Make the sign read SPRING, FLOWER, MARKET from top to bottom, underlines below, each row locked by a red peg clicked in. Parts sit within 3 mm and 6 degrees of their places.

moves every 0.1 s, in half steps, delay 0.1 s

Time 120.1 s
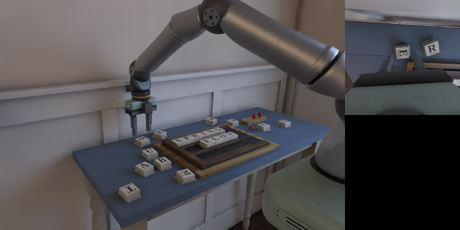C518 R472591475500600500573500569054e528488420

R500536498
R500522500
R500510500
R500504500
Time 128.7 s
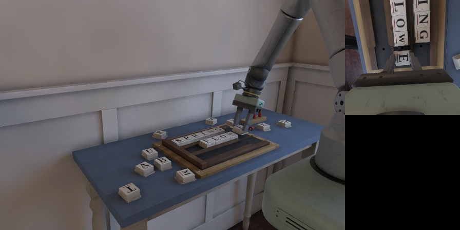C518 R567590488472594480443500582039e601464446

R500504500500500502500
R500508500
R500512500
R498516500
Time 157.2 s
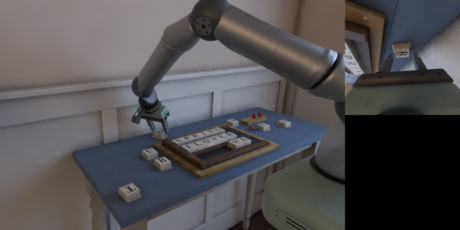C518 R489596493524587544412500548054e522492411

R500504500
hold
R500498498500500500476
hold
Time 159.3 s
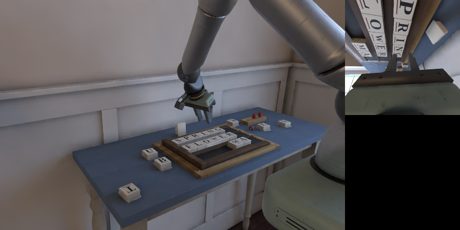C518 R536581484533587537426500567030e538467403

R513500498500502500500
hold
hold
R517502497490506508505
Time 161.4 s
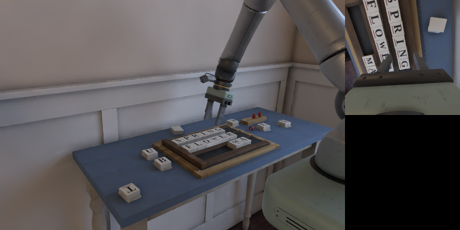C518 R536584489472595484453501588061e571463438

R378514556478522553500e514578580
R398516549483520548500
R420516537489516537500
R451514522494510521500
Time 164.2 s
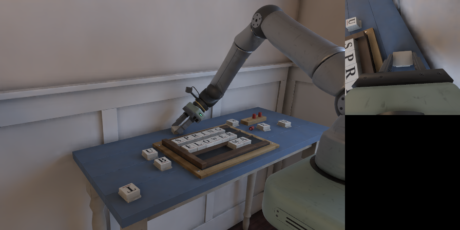C518 R504597503429567479471500596052e574491462

R529442497502500488500
R562454493507502473500e489428447
R594476486512502457500
R617488482515502448500
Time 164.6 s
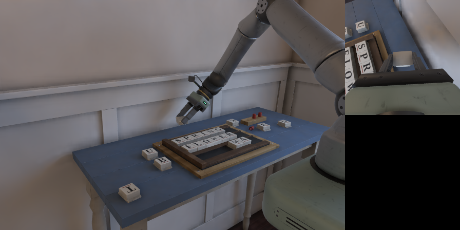C518 R512586502436575481472500596052e574479454

R633492483516504442500
R637494482515504438500
R639498482515504438500
R639500482515504438500
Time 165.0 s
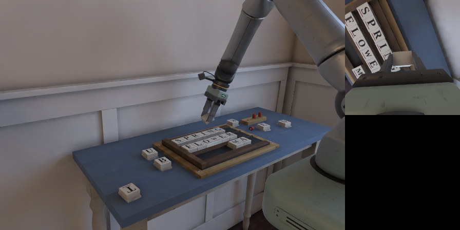C518 R539584498471595492475500597052e570465440

R639500482515502438500e441494445
R640504480513502435500e427512451
R640506480513504437500e418528461
R639508482513504437500
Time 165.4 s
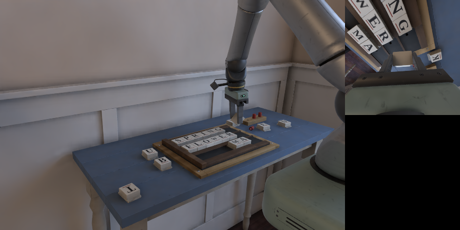C518 R569584494516599503477500597052e559463428

R635510481513504437500
R617516484512502445500
R592524488510502457500
R556536492505500474500
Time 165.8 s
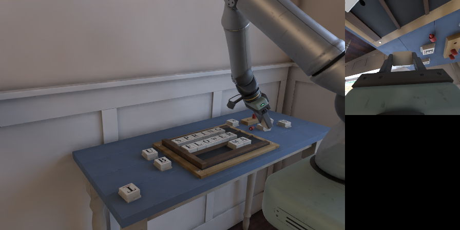C518 R597587490556582511481500598052e540475424

R523544496502500488500
R506542499
R502534500500500498500
R500522500
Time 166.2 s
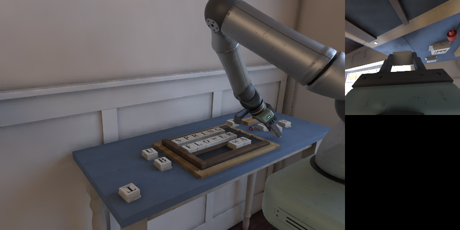C518 R605595489566574513481500598052e532488427

R500514500
hold
R500502500
hold
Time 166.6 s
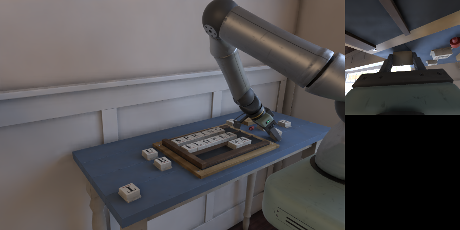C518 R605598489566574513481500598052e531491428

hold
R500502500500500500516
hold
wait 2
R500500500499500508500
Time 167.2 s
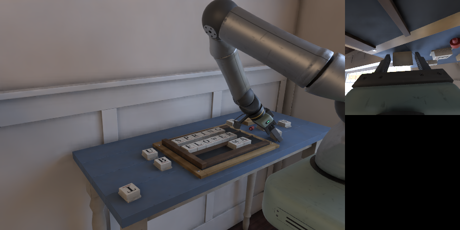C518 R605599489566574513481500598068e531491428

R502498500497500518500
R504498501492500533500e581428535
R504498501489500551500e630404547
R504498499487500563500e668398552
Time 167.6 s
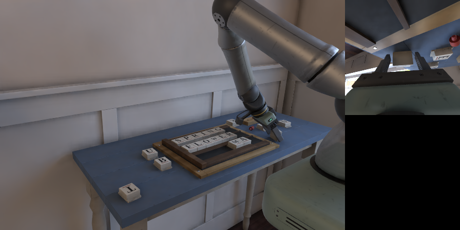C518 R605599489555583510481501598068e541482433

R504496501489500565500e679418546
R502496502489500563500e666446537
R502496500489500565500e644474534
R502498500488500567500
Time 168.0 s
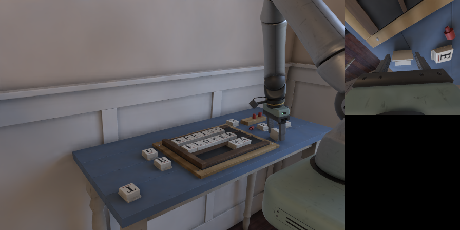C518 R606598489512599502481501598068e576465443

R500500502486500569500e633516540
R502500502485500573500
R502502500486500577500
R506502501488502569497e608566545
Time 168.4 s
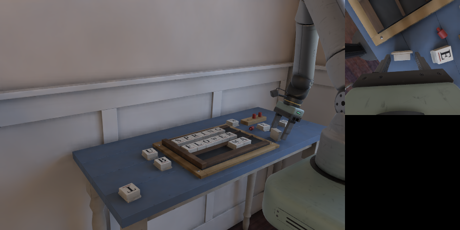C518 R606598489463592492481501598068e604468451

R504502501491500549500
R500502500495500528500
hold
hold
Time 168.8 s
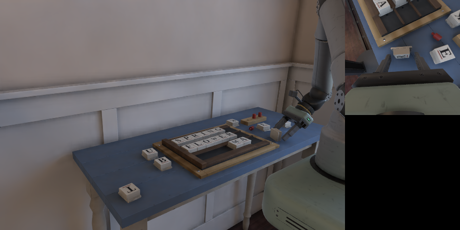C518 R607598490431572487481500598065e621479458

hold
hold
R498500498500500502483
R498500498498500502465
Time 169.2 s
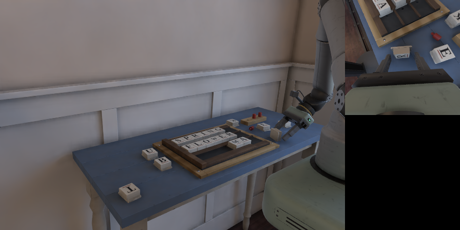C518 R607598490431571487481500598065e622479458

hold
hold
hold
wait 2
R500486500
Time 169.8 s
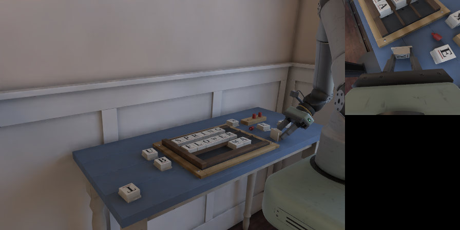C518 R607598489430570486481501598039e622479458

R498468500500500498500
R496452499501506494500
R494444501502518490500
R487460502502540478500
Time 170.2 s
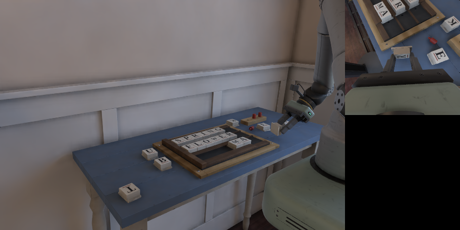C518 R607590490432573489485500599039e620474454

R482482501498560465500
R476496496492574456500
R479500492486582453500
R482500489483576458500e406462447
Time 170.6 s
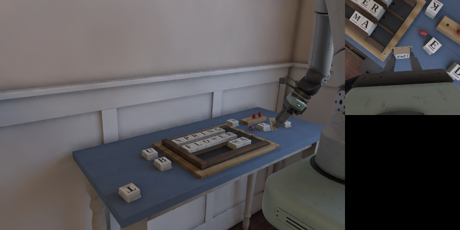C518 R602586489456589514533502594039e609459441

R484498489480568466500
R484500489475564469500
R482500487472562475500
R480500484471562479500
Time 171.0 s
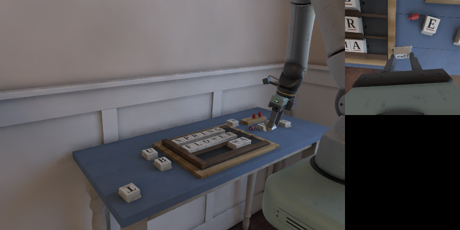C518 R599586486487598513576501565039e588454432

R479500480465568480500e380546501
R472500477456578482500e385562516
R462500475451584489500e416568530
R460498473450586497500e456564545
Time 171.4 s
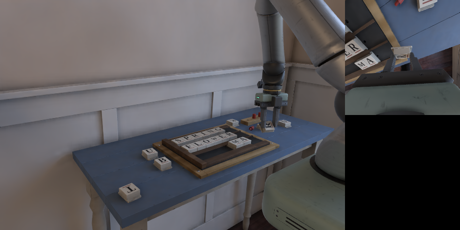C518 R593586482502599486599501516039e563463432

R456498474448588507500e488556555
R453498478451588516500
R451500479455584523500
R450498483461582528500
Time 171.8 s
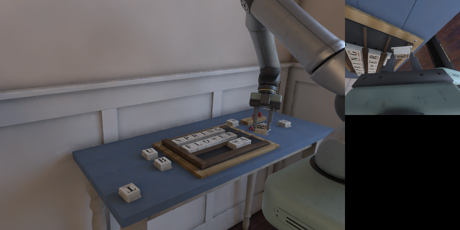C518 R583585476476587457588500452039e559475443

R459502491471568527500e540520540
R474512497482546521500
R484520499492526513500
R494520499497510506500
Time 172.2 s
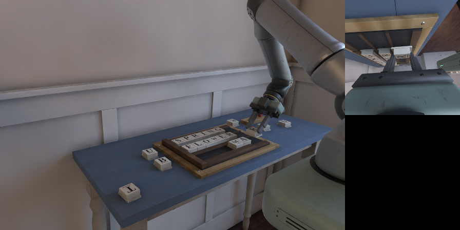C518 R576587474444572458559500420039e566480451

R498514500
hold
R502502500
hold
hold
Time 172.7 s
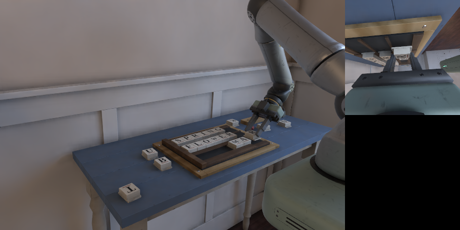C518 R575590474442570459558500418039e567482453

R500502500
R500506500
R500514500500502500500
R500518500
R500516500
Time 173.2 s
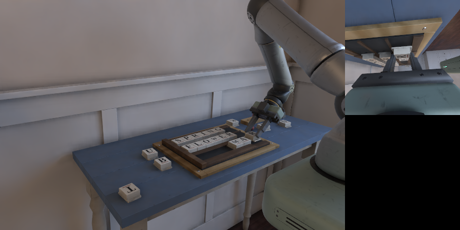C518 R575591474442571459557500418039e567483454

R500512500
hold
hold
R489502492
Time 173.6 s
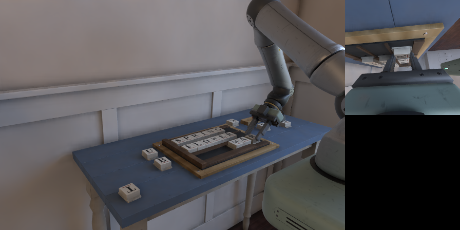C518 R575594474442570460557500418039e567484455

R475502481
R459502470
R451502465e468488474
R455502468
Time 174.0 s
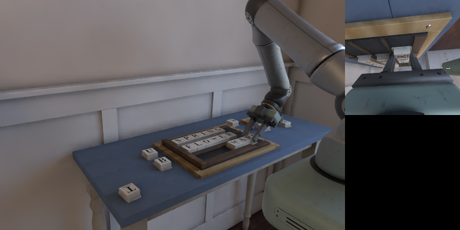C518 R571594471442570460557500418039e565482453

R466502476500498500515
R482502487
hold
hold
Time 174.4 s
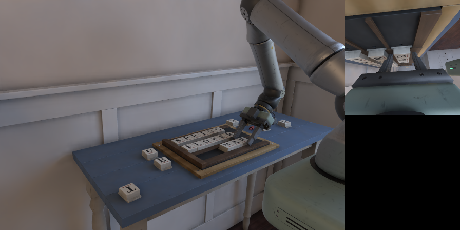C518 R563594466442570459558500418054e561481449

hold
hold
R500486500
R499472504500500498500
R502466521503502492500
